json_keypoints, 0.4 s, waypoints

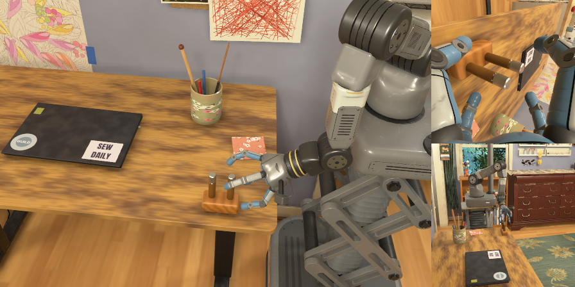R 373 200 114, 83 0 -55, 40 -70 59, 89, tips 0 -52 123, 51 0 123, 0 51 123, -52 0 123. Camera 379 858 832, 6 -74 -67, -99 -10 3
{"arm": {"points": [272.6, 200.1, 180.6, 351.0, 238.9, 81.9, 394.2, 162.0, 146.7], "thumb": [0.0, -51.7, 123.4], "index": [51.1, 0.0, 123.2], "middle": [0.0, 51.2, 123.2], "ring": [-51.6, 0.0, 122.9]}}

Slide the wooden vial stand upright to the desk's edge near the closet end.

{"arm": {"points": [254.3, 248.4, 226.4, 323.7, 288.5, 121.7, 373.0, 211.7, 182.1], "thumb": [0.0, -52.4, 123.5], "index": [51.1, 0.0, 123.1], "middle": [0.0, 51.2, 123.1], "ring": [-51.6, 0.0, 122.7]}}
